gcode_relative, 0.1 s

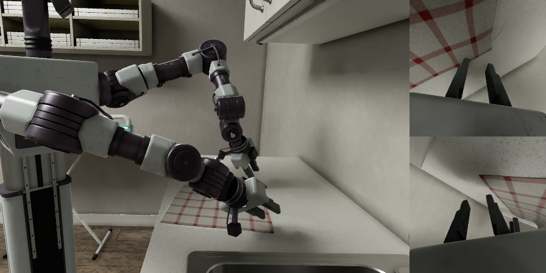R 608 349 47, 24 80 -55, -80 -16 -58, 35. L 401 587 34, 11 56 -82, -24 82 52, 35. Camera 920 -232 376, -68 71 -21, 72 70 3

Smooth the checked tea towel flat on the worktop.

T1 G91 G1 X1.3 Y-1.7 Z6.7 A-0.4 B0.5 C0.3 S37.7
T2 G91 G1 X0.4 Y1.0 Z7.4
